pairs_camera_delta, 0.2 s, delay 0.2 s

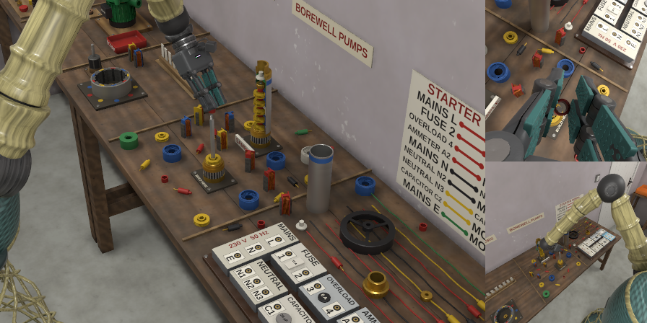R -75 -152 1884, 44 89 11, -71 42 -56, 18. Base. Camera 1248, -1 -80 -59

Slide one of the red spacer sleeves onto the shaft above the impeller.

position x=+0 y=+16 z=+12 grip=-17 | base forward=+0 left=+0 turn_left=+0.0
